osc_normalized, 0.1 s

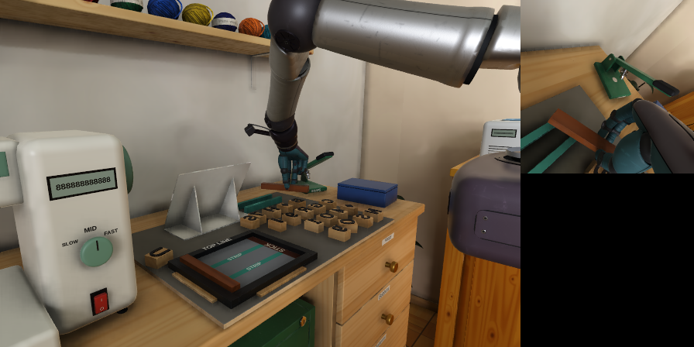R 663 -214 834, 0 -1 -100, 34 -94 1, 14, tips 15 31 124, 24 60 125, 6 60 125, -10 41 57, -21 41 52. Base. Camera 63 521 1062, 69 -70 -20, -72 -70 -1

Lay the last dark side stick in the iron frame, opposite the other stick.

[-0.024, 0.044, 0.000, 0.002, -0.005, 0.112, 1.00, 0.000, 0.000, 0.000, 0.000, 0.000, 0.000, 0.000, 0.000, 0.000, 0.000, 0.000, 0.000, 0.000, 0.000, 0.000, 0.000, 0.000, 0.000]
